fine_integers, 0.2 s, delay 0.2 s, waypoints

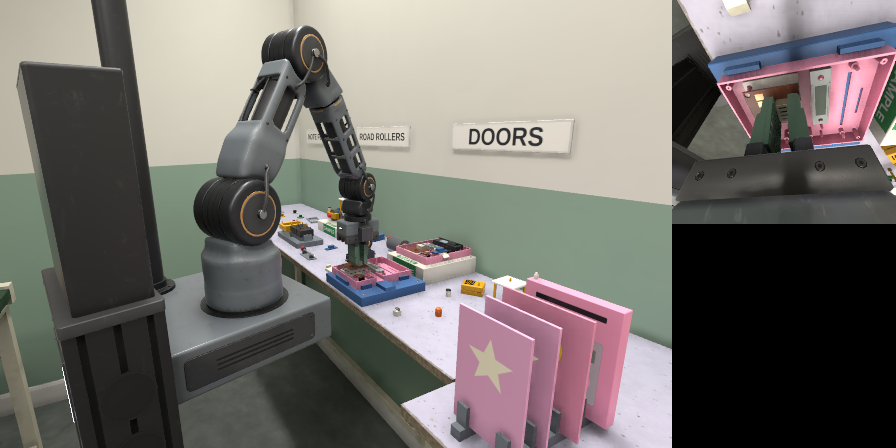R 416 75 66, 0 0 -100, 98 -22 0, 12. Base. Camera -227 -613 385, 62 75 -23, 77 -64 -2
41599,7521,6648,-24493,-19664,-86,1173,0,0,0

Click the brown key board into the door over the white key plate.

41591,7489,5745,-24538,-19604,-81,669,25,0,6
